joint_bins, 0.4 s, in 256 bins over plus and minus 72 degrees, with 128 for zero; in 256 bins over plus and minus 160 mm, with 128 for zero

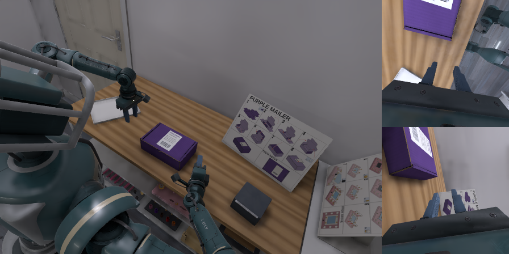R joints 79 75 -111 128 -46 -28 34, 478 -189 135, 83 53 -16, 17 3 98, 30. L joints 121 43 -115 109 110 -81 -22, 425 181 181, 0 1 -100, -99 -14 0, 40. Torso joints 340. Base. Camera 3 -446 821, 61 41 -68, 64 -76 10

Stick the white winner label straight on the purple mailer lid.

done
